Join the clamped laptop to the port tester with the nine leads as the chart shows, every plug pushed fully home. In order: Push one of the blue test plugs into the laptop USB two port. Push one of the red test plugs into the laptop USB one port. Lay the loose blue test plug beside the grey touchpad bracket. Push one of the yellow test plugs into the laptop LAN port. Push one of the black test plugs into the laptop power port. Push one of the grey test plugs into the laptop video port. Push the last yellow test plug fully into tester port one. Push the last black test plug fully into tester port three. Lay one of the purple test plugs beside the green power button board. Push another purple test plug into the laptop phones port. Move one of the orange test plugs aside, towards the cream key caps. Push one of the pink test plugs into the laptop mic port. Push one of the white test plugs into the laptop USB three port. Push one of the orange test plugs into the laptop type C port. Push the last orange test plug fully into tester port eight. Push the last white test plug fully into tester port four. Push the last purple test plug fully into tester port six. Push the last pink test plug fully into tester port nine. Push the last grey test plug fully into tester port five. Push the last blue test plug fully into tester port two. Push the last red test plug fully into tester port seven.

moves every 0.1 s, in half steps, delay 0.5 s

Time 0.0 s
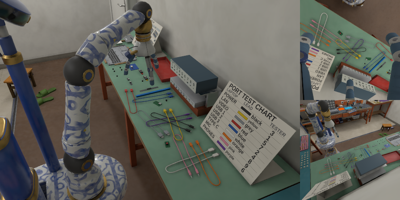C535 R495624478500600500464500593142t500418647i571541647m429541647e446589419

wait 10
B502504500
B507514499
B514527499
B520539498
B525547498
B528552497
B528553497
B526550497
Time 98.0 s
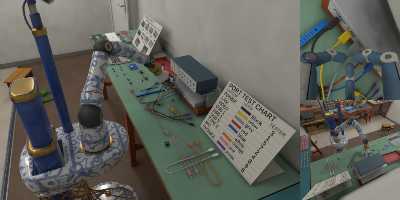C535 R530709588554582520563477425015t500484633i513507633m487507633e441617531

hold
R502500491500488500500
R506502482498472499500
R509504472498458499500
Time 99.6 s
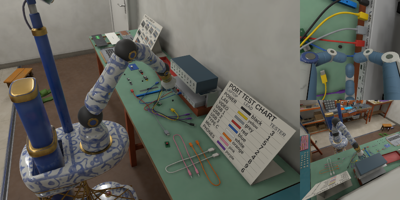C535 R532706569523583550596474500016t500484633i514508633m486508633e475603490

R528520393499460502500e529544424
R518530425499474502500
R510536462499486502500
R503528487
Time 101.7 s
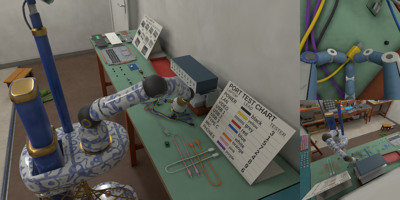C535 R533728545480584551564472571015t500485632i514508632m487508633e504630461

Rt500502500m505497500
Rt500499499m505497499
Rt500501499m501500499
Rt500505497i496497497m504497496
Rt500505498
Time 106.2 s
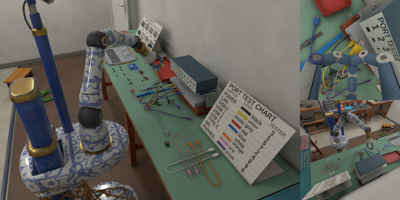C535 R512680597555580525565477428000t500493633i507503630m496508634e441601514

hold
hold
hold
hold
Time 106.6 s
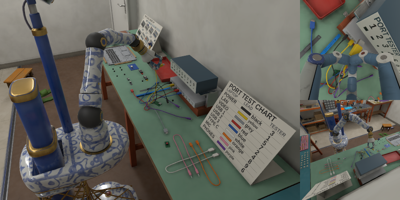C535 R511680599559579518557476421000t500493633i507503630m496508634e438605519

hold
hold
hold
hold
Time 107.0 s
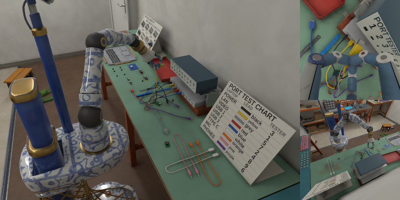C535 R511680599559579518557476421000t500493633i507503630m496508634e438605519

hold
R506502502503504505500
R513506505507506513500
R519512508512510520500
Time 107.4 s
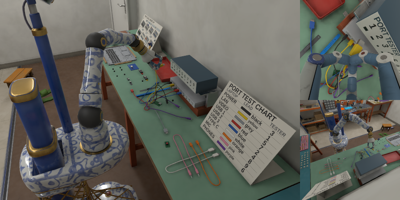C535 R512680599559579518557476421000t500493633i507503630m496508634e438605519

R523516510516512522500
R527518511518514522500
R531518512518514522500
R531516512513510515500
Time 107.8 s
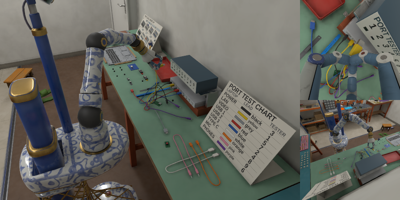C535 R512680599558579519556478420000t500493633i507503630m496508634e438605519

R529512512507504508500t500518485i481490482m521481474
R518506509t500517486i481490483m521482475
R508502503503500500500t500514489i485492487m517484480
hold
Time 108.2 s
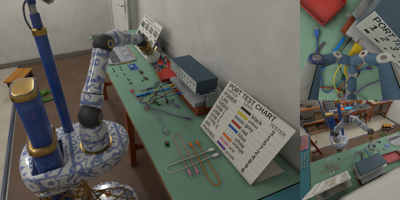C535 R516683601548585522551494414000t500493633i507503630m496508634e445607520

hold
hold
hold
hold
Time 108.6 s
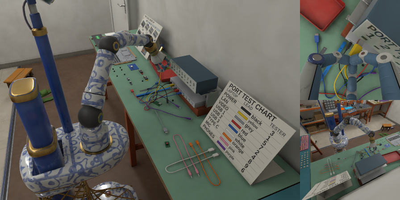C535 R522686604543587526547503412000t500493633i507503630m496508634e451611522

hold
R503498500500502500500
R506498502500504500500
R508500503500504500500
R507502501
R508502499
R507504501
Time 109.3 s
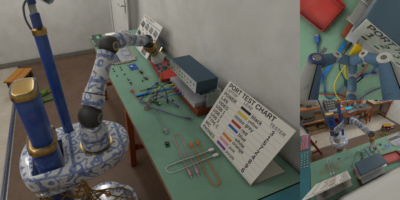C535 R522686604543586526547503412000t500493633i507503630m496508634e451610522

R509502502
R510500503
R512500504t500515488i484492486m519483479
R515500507t500517486i482490483m521482475
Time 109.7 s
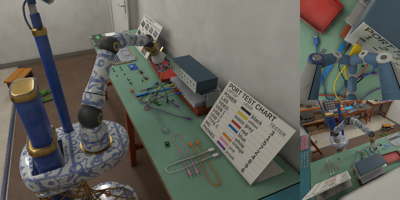C535 R523686604543586525545503411000t500493633i507503630m496508634e452611523

R519500508t500519484i480489480m522481472
R503502500500500500500t500519483i479489479m523480470
hold
R502502501
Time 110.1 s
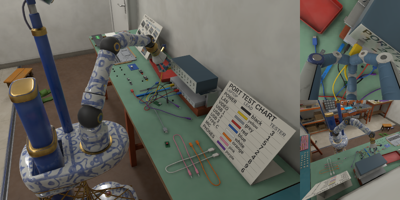C535 R524687604543587525545503411000t500493633i507503630m496508634e453612523

R504500501
hold
hold
R503500500
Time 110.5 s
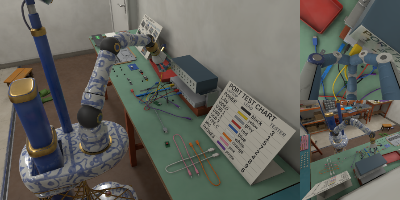C535 R524687604543587525545503411000t500493632i507503630m496508634e453612523

R500500500
R498500499
hold
Rt500518485i480490481m522481473
Rt500515489i484492487m518483480
Rt500514489i485492487m517484480
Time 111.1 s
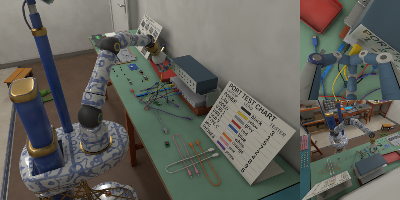C535 R524687604543587525545503411000t500493632i507503630m496508634e453612523

R496498499498500499500
R492498497498500496500t500515489
R490498497498500496500
R493498499498500496500
R497498500498498496500
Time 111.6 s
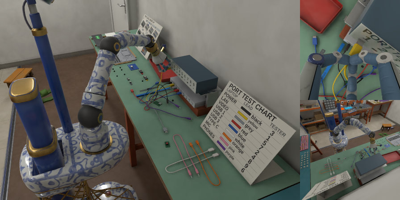C535 R524687604543587525545503411000t500494633i507503631m497508635e452612523

hold
hold
R500500500
hold
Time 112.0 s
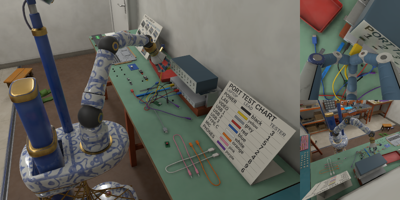C535 R523687604545586524545502411000t500494633i507503631m497508635e451611523

hold
hold
R502500501502502501500
R506500502504504501500
R509502502
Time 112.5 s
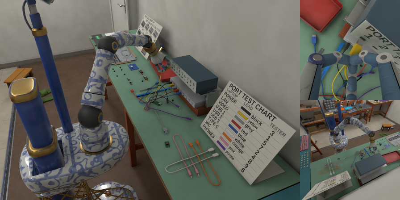C535 R522686604546585524546500411000t500494633i507503631m497509635e450611523

R510504500
R509504502
R509500502
R512498504t500515488i483491486m519483478
R515500504t500517486i481490483m521481475
R518500506t500519484i479489480m523480472
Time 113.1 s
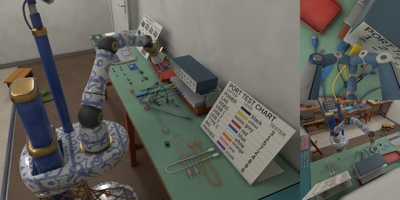C535 R523687604546585525544502410000t500494633i507503631m497509635e450612524

R516502505t500520483i478489479m523480470
R518500506
R502500501500500500500
R501502498
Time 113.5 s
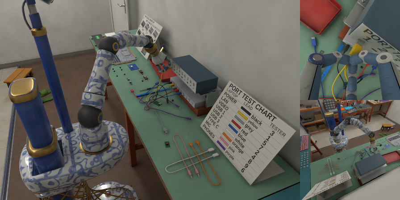C535 R524687604546585525544502410000t500494633i507503631m497509635e451612524

Ri478488478
Rm523479469
R500500500
hold
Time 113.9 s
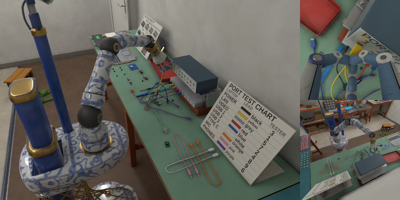C535 R525687605546585525544502410000t500494633i507503631m497509635e452614525

Rt500519484i479489480m522480471
R497500498t500515488i483491486m519482478
R495500496i484492486m518482479
Ri483491485m519482477
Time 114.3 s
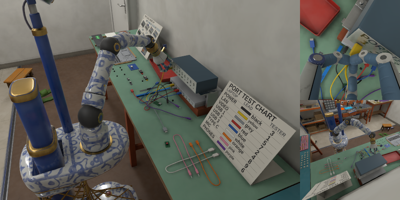C535 R526687605546585524544502410000t500494633i507503631m497509635e452613525

R496498499t500517486i480490482m520481474
Rt500519483i479489479m522480470
Rt500520483i478488478m523479469
hold
hold
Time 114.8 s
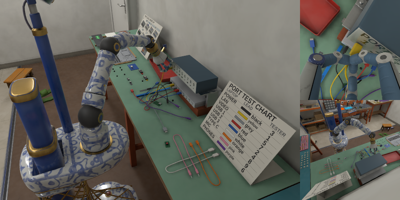C535 R526687605546585524544502410000t500494633i507503631m498509635e452613524

hold
R502498501
R506498502t500518485i479489480m520479472
R509498505t500516487i481490483m518480475
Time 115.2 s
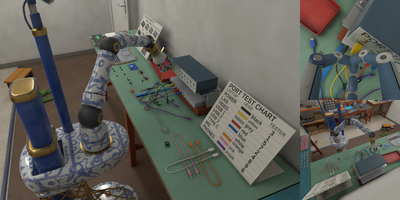C535 R525687605546585524544502410000t500495632i507503631m499509635e452613524

R513500505t500518485i479489480m520479472
R516500505t500519484i477488478m522479469
R519500505
R522500507
R503502500500500500500
Rt500519484i478488478
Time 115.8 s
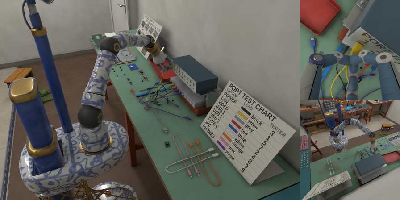C535 R525687605546585524544502410000t500495632i507503631m499509635e452613525

R503502500
hold
hold
hold
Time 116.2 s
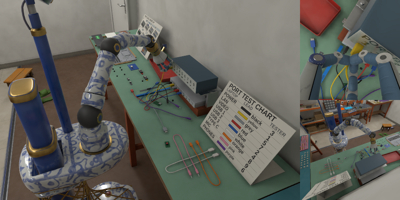C535 R526687605546586524544502410000t500495632i507503631m498510635e453614525

R504498498503500500500
R500498497
hold
Rt500518485i479489480m521479471
Rt500514489i483491486m517481478
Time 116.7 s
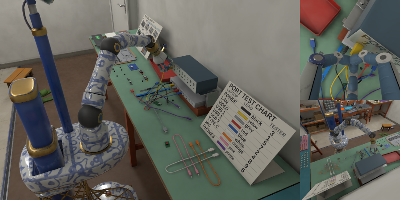C535 R526687605546586524544501410000t500495632i507503631m499510635e452614525

Ri483492486
R501500498
R504500501m517482478
R509500502
R512500504t500515489i482491485m518481477
R516500505t500517487i480490482m520480474
R519500505t500518484i479489479m522479470
R522500507t500519484i478488478m522478469
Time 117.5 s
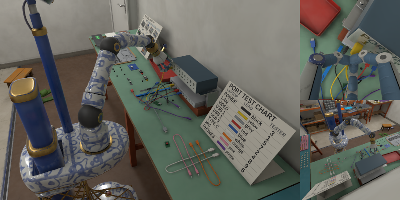C535 R526687605546585525544502410000t500495632i507503631m499509635e452613524

R503502500
hold
hold
hold
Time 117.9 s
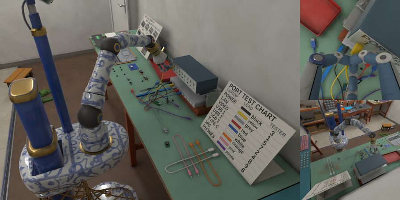C535 R526687605545585525545502411000t500495632i507503631m498510635e453614525

hold
hold
R504500498
R501500498
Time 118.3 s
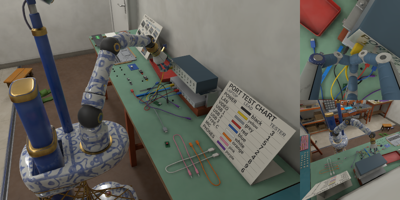C535 R526687605546585525544502410000t500495632i507503631m499510635e452613525

hold
R501500498
Rt500516487i481490483m519480474
Rt500515489i482491485m518481477
Rt500514489i484492486m517483478
Rt500509493i488494491m512486484
Rt500500497i497500497m501493492
Rt500493500i504504501m492498497
Rt500493501m491499498
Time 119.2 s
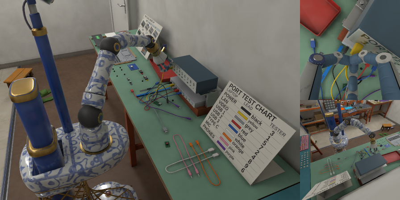C535 R526687605546585525544502410000t500495632i507503631m499509635e452613524

Rm491501499
Ri503502502m492499500
Rt500499500i503502502m493498500
R500498500
R498490499m497499501
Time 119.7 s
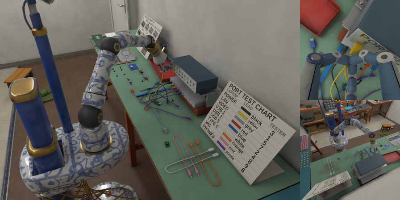C535 R526687605546585525544502410002t500491632i508503630m495507632e452613524

R495478496t500497500i505503502m496500501
R489464491i503502501m497501501
R486454489i501501500m501501501
R485454490m503501500
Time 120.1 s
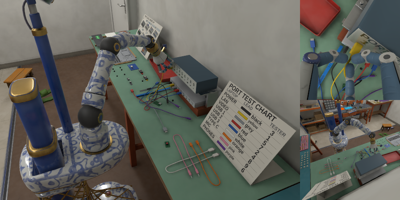C535 R526687605546585525544502410010t500487633i510506632m487507632e452613524

R486462492
R491478495
hold
hold
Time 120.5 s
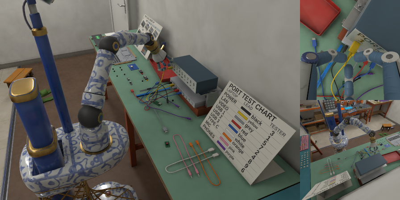C535 R524682604546585525544503410018t500485633i515508634m483507633e451611523

R501500498
R501498496498498499500m500501500
R501494488498488499500
R504490478497476498500t500498500i501500500m499501500
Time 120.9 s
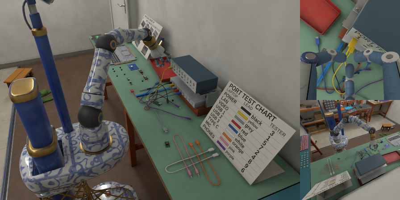C535 R522675603546585525545503411016t500484633i514508633m486508633e449608520

R510486462495464496500
R511486453492454497500i502501500m498501500
R512490449492448497500
R513496447492444494500t500499500
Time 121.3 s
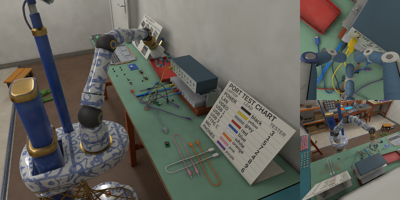C535 R522675602546585525545502411016t500484633i514508633m486508633e449608520

R513504444493444492500
R513512444495444493500
R515518445495444493500
R515524445496444492500
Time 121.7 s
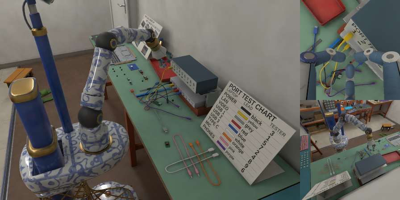C535 R524673594540585534568497427019t500482633i515509633m485509633e451602511

R513530447498444493500
R513534447498444493500
R516540447498444493500
R516544447499444492500
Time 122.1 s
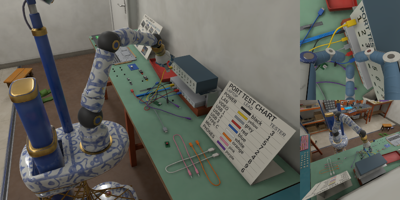C535 R525674585530585543589491455021t500481633i516509633m484509633e457597498

R515550445502444491500
R515556445503444492500
R515566445503444492500
R515576448503444492500
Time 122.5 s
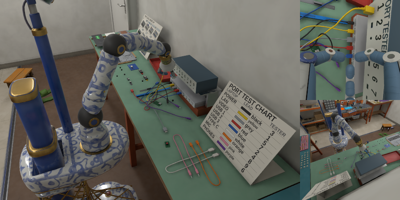C535 R528681573515585551599484498021t500481633i516509633m484509633e464596488

R513588451505446494500
R510590457505450494500
R504576478504466495500
R500556497501480498500
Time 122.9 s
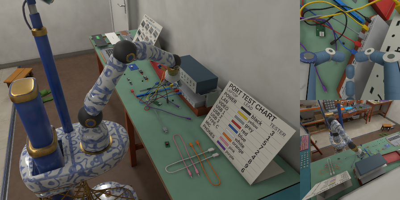C535 R530690563501584554592478532021t500481633i516509633m484509633e475600480

R498532503
hold
hold
hold
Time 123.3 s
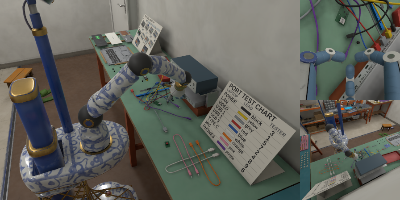C535 R532709552483582554570472565021t500481633i516509633m484509633e490611474

R496500505500510500500
R491502508503522500500
R487504513507532501500
R485506516507542501500
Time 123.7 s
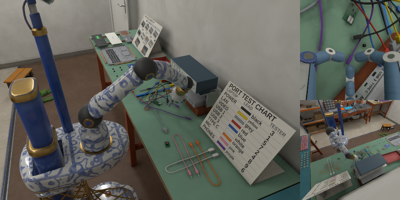C535 R532715552480582554566471569021t500481633i516509633m484509633e495617474

R481506518507546501500
R480506520507548501500
R481508518510550500500
R481508518508550499500
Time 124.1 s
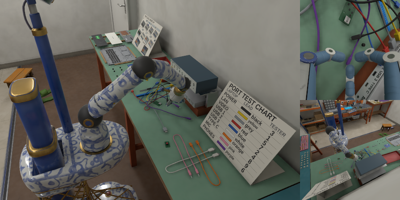C535 R531715554485581556573470562021t500481633i516509633m484509633e494615474

R481508518508550499500
R480508520507548498500
R481506518507546498500e526528493
R481506518507544498500t500499500i501500500m499500500e524526508
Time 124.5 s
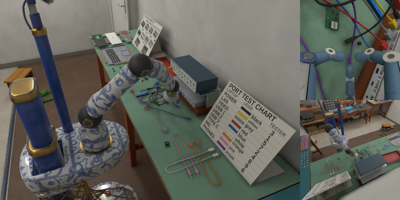C535 R528716558505578562589468533021t500481633i516509633m484509633e490611471

R485504516505536497500e519524518
R490504513504526495500e514518518
R495502506502514497500
hold
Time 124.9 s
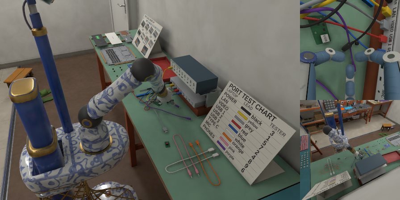C535 R524718562527575560594467499021t500481633i516509633m484509633e493614467

hold
hold
R510512510500502500500
R518526519
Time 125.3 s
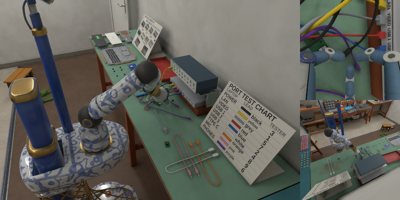C535 R522719564542572555591465476022t500481633i517509633m483509633e497618470

R522532524
R518528519
R510516513
hold
Ri500501500
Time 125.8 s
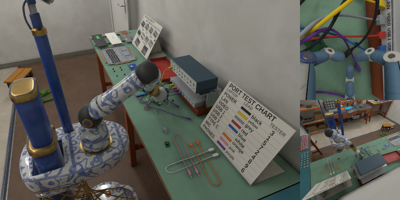C535 R523720565543572555590465475022t500481633i517509633m483509633e498620471

Ri500501499
hold
Rt500503500i497499500m503499500
Rt500505500i496498501m505497500
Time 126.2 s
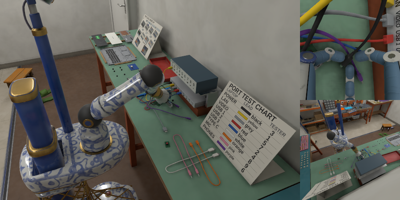C535 R526726569543572554590465474022t500481633i517509633m483509633e502626475

Rt500505500
Rt500502500i496497500m502499500
Rt500503498i497497498m504498498
Rt500506496i493496495m507496495
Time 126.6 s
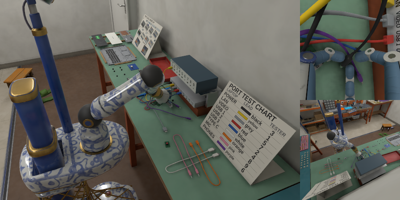C535 R526726569543572554590465474022t500480633i516509632m483509633e502626475

Ri492495494m508495494
Ri494496496m505496496
hold
hold
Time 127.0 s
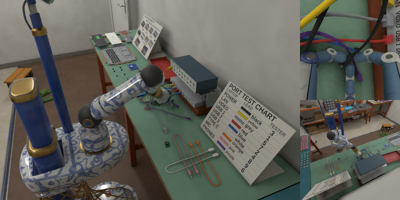C535 R526725569543572554590465474016t500484634i514509633m486508634e502626475

R499494489498498503500
R498488476496496505500
R497484468495494503500
R498484463493494505500
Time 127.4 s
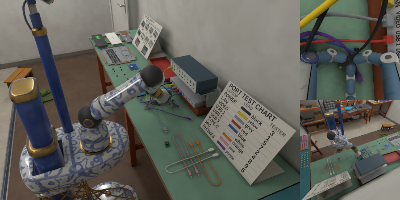C535 R526725569543572554590465474012t500484633i511508632m491508631e502626475

R498484460491490505500
R499488456488488509500
R497494452481484511500t500506496i495495496m504495497
R498496450480480512500t500507496i494494496m505495496
